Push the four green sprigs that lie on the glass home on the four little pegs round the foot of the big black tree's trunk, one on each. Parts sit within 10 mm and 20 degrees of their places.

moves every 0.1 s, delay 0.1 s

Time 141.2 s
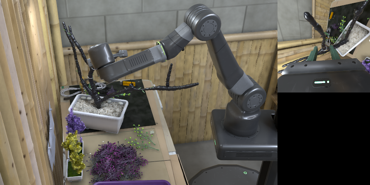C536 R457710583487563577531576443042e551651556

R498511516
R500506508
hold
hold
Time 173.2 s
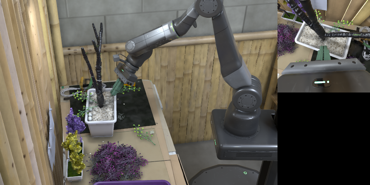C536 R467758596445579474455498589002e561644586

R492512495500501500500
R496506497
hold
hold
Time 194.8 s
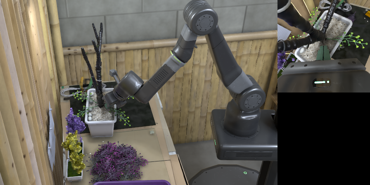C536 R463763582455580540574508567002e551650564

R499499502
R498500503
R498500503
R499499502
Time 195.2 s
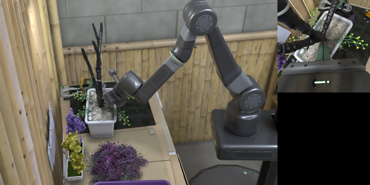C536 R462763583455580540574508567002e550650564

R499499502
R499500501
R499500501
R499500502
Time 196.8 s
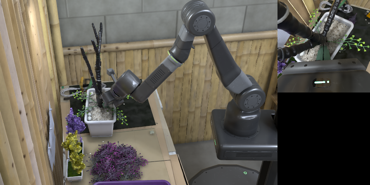C536 R460764585455580540574508567002e549651565

R504499499
hold
hold
R504499499500500499500
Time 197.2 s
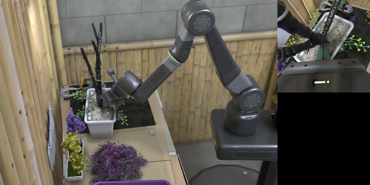C536 R460764585455580540574509567002e549651565

hold
hold
hold
hold
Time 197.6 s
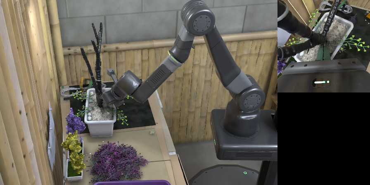C536 R460764585455580540574508567002e549651565

hold
hold
hold
hold
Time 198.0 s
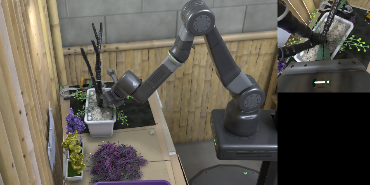C536 R460764585455580540574508567002e549651565

hold
hold
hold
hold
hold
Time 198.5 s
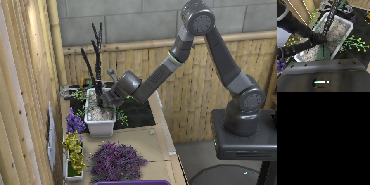C536 R460764585455580540574508567002e549651565

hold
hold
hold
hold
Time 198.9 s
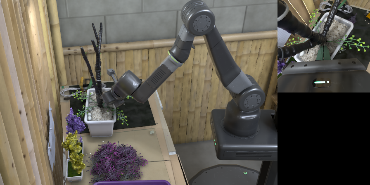C536 R460764585455580540574508567002e549651565

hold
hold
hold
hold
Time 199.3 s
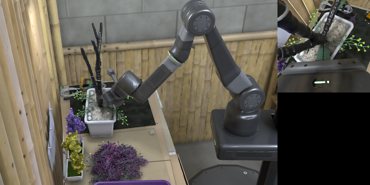C536 R460764585455580540574508567002e549651565

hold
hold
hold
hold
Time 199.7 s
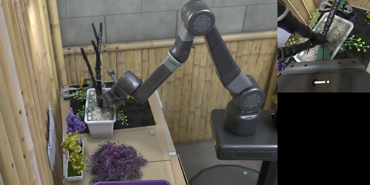C536 R460764585455580540574508567002e549651565

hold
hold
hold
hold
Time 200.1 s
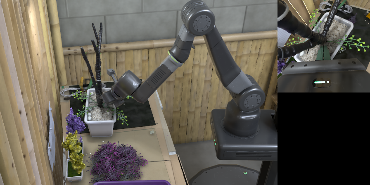C536 R460764585455580540574508567002e549651565

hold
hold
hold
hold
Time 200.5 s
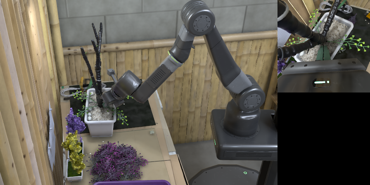C536 R460764585455580540574508567002e549651565

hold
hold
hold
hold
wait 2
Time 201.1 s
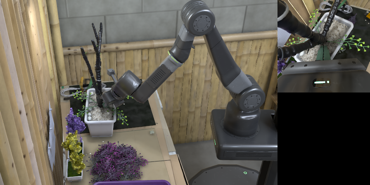C536 R460764585455580540574508567002e549651565

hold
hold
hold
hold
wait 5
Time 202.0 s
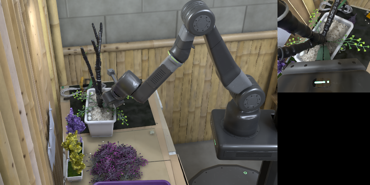C536 R460764585455580540574508567002e549651565

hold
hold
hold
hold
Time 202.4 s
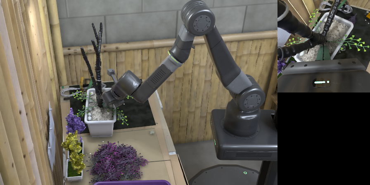C536 R460764585455580540574508567002e549651565

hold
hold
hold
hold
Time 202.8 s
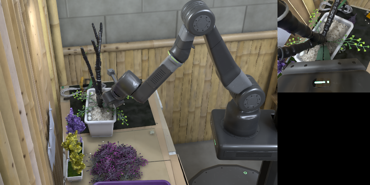C536 R460764585455580540574508567002e549651565

R502499499
R501499500500500499511
hold
hold
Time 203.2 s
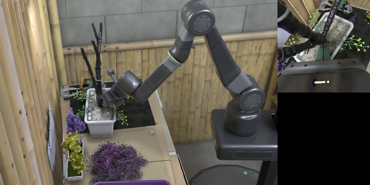C536 R460764585455580540574508567002e549651565

hold
hold
hold
R502497500
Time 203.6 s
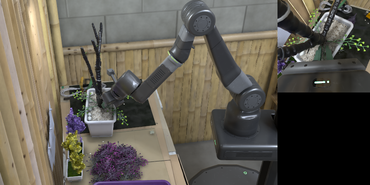C536 R460764585456580540574507567013e549651564

R505486496
R510473492499500500540
R515461491499502501540
R519457494498506501540
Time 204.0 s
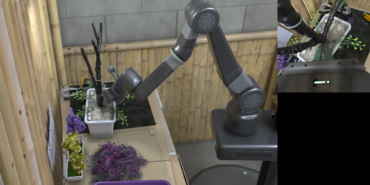C536 R462758583456580540574508567013e554648564

R522467505494516502540
R524482517490525503540
R522494523489528503540
R520499524489529503537
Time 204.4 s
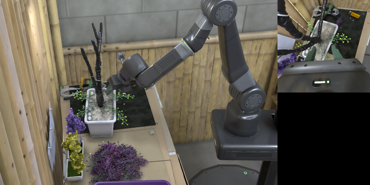C536 R471744585462583542587516547061e566641566

R518502524490530503500
R516503524491530503500
R514504523491529503500
R513505522491529503500
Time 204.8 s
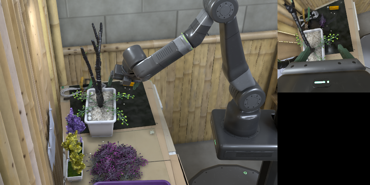C536 R478745594475587542597524508098e567640569

R512505522491530502500
R511505522491530502500
R510505522492530502500
R509505522492530501500
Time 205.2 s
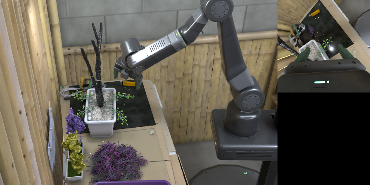C536 R484747605491593536586525456098e564641573

R507505521492529501500
R507506521492529501500
R506506521492530501500
R505506520492530500500
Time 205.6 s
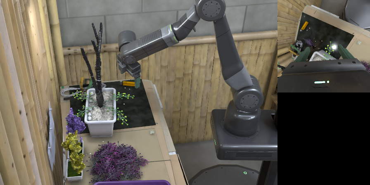C536 R487750614504597525556519420098e560644579

R504506520492529500500
R504506520492529500500
R503506520491530499500
R502506520491530498500
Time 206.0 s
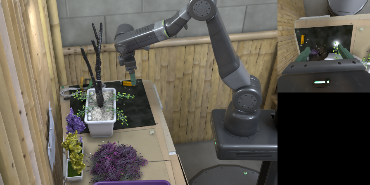C536 R489753622511599511520509402098e555647587

R501506520492529498500
R501506520491529497500
R500506520491529496500
R499506520491529496500
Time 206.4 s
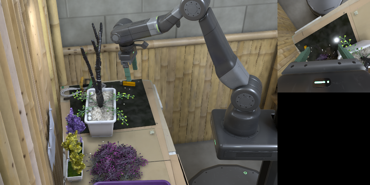C536 R489756631515599492475496403098e549652597

R499506520490529495500
R498506520490529494500
R497506520489528494500
R497506520489528494500
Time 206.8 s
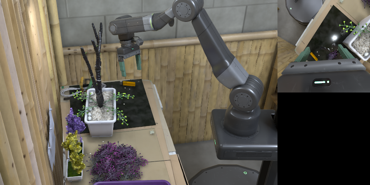C536 R488759642513594468430486430098e545659609

R496506521489528493500
R495506521488527493500
R495506522487527493500
R495506522487527492500
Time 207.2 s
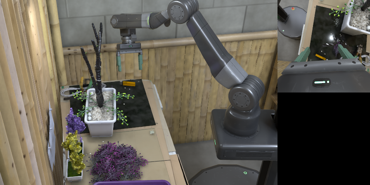C536 R486762650506587450408485463098e542669622

R496507522487526491500
R496509521487524492500
R497519516490518494500
R498528509493511497500
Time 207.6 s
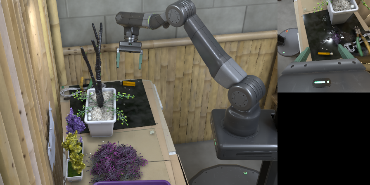C536 R484766661491573433400496509098e542680636

R499529503497506499500
R500524500
R501513499
hold
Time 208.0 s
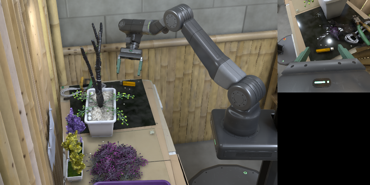C536 R483778664485569429402500520098e540688641

hold
hold
R500503498500499500497
R499508498500498500500
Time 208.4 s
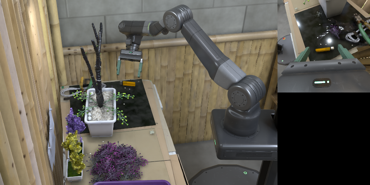C536 R483779664486569429402500520098e540688641

R499512498500498500500
R500512498500498500500
R501513498
R501512498
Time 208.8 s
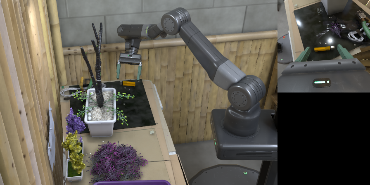C536 R483785663488569429401500517095e538692642

R500510498
R500508499
R501505500
R501503500
